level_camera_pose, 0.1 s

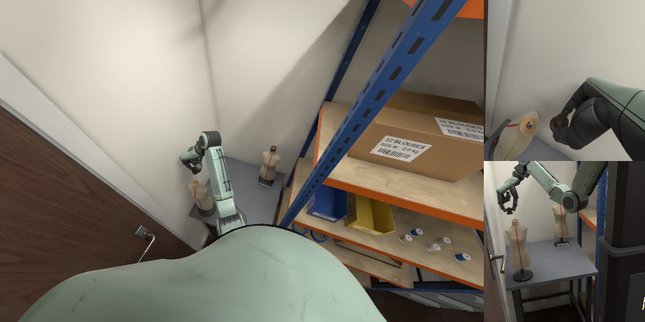R -243 679 473, 0 100 0, -94 0 35, 14, tips 20 33 149, 20 79 150, 8 54 76, -13 52 68. Base. Head 21 52. Camera 1085, 0 79 61, 100 0 0
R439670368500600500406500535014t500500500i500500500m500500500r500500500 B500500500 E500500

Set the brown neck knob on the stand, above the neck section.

R439670366500600500406500535000t501510498i501489497
